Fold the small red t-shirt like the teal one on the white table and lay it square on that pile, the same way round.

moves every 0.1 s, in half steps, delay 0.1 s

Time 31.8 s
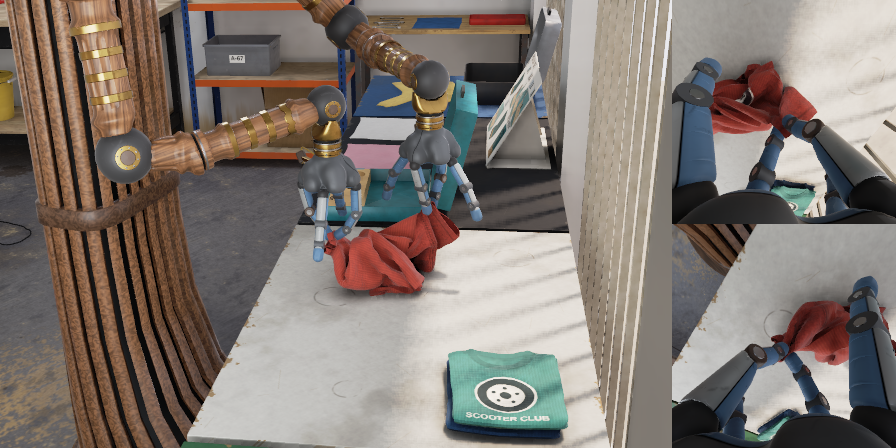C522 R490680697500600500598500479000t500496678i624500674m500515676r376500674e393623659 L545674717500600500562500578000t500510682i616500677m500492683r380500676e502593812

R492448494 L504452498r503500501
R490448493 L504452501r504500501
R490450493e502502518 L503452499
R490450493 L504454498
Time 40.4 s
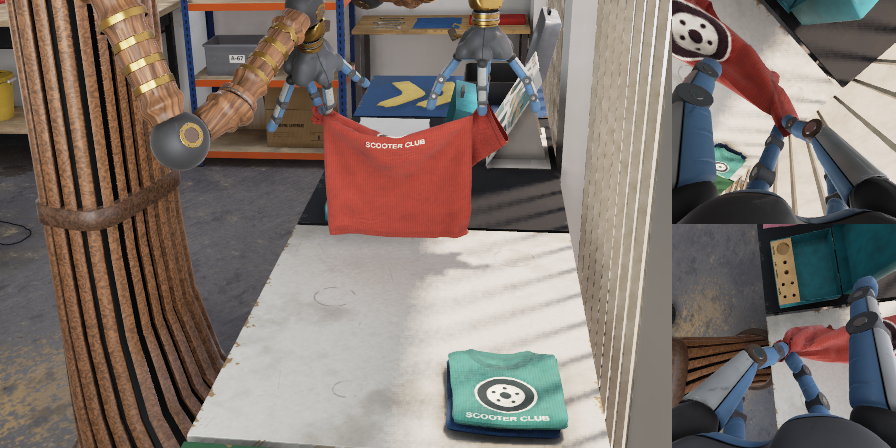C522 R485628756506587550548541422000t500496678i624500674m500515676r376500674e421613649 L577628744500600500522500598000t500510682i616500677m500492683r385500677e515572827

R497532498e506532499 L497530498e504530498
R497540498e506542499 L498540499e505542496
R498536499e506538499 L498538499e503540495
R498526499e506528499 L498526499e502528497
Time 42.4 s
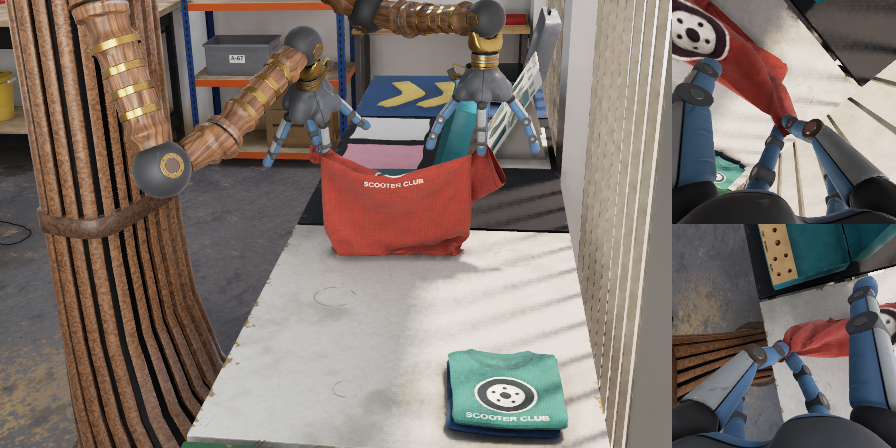C522 R483650746505590544538539416000t500496678i624500674m500515676r376500674e410626647 L576651734499600498522502598000t500510682i616500677m500492683r385500677e515587818

R490532464494504501500 L492532466496500499500
R490532464496504502500 L492532466496500499500
R490532464495504504500 L492530466496500499500
R493532464495504504500 L493530464494500501500
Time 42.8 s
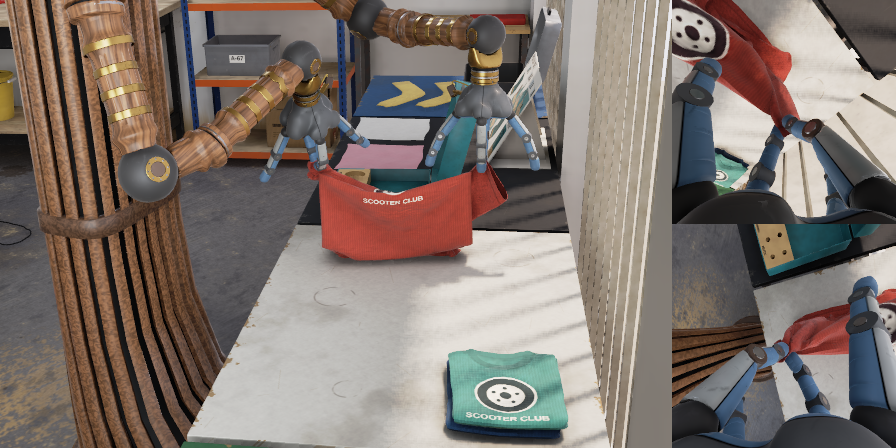C522 R482658739506591541535537414000t500496678i624500674m500515676r376500674e405626641 L575658726499600495522505598000t500510682i616500677m500492683r385500677e514590813

R492532466496504502500 L492530466494500501500
R490532464496504502500 L493530467494500498500
R490532464496504502500 L492532466494500498500
R492532466496504502500 L492532466e501504474
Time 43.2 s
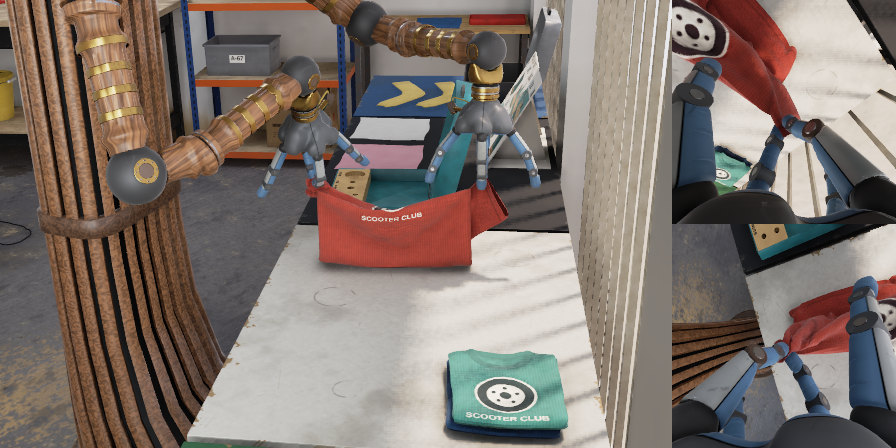C522 R481665731505592538531535412000t500497678i624500674m501515676r376500674e401625636 L574665718499600491522509597000t500510682i616500677m500492683r385500677e513593808

R492532466496504502500 L492530466496500499500
R493532464495504504500 L493530467496500499500
R492532466495504504500 L492532466494500501500
R492532466496504502500 L492530466
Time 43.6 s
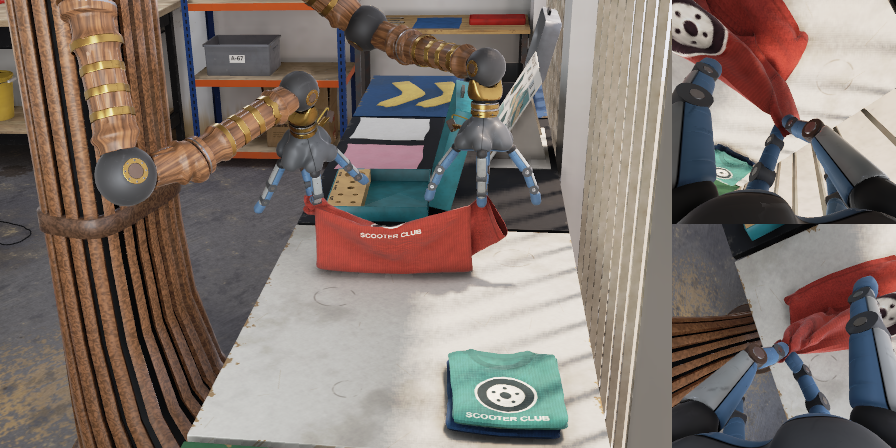C522 R479672723504594535528533410000t500497678i624500674m501515676r376500674e398623631 L573673711498599489522512597000t500510682i616500677m500492683r385500677e513594802

R492532466496506502500 L492530466496500499500
R492532466496506502500 L492532466494498498500
R492532466496504502500 L493532467494498498500
R492530466496504502500 L493530467496500499500
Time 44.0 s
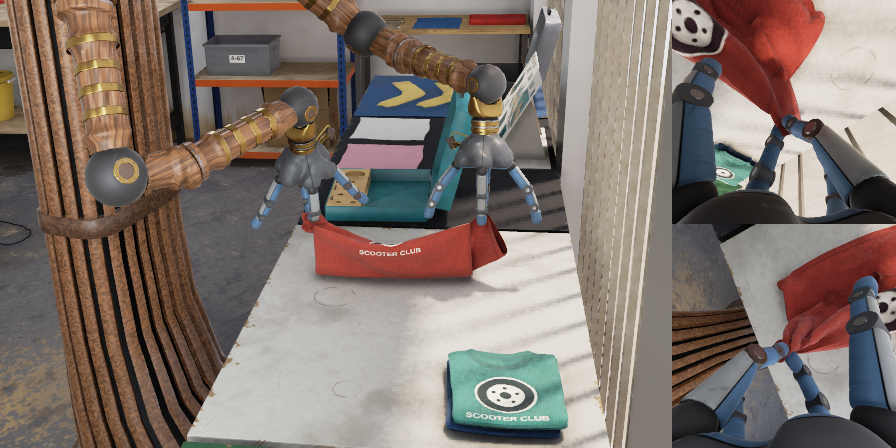C522 R478680716504595532524530408000t500497678i624500674m501515676r376500674e395621626 L572680703498599485521515597000t500510682i616500677m500492683r385500677e512597796

R492530466494504501500 L493530467494500501500
R492530466494504501500 L492530466493500500500
R490530464494504501500 L492528466493500500500
R490530464493504503500 L493528464493500500500
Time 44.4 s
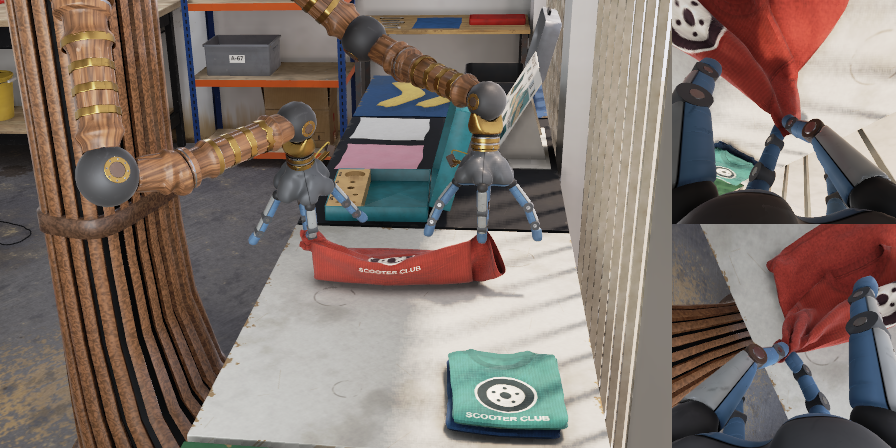C522 R477687708504596529521527406000t500497678i624500674m501515676r376500674e392619623 L571687695497598481521519596000t500509682i616500677m500492683r385500677e511598789

R491528463493504503500 L495528465493500500500
R493528464493504503500 L492528466494500498500
R493530464494504501500 L492528466494500498500e499498466
R492530466494504501500 L493528464493500500500t500463472e501496462
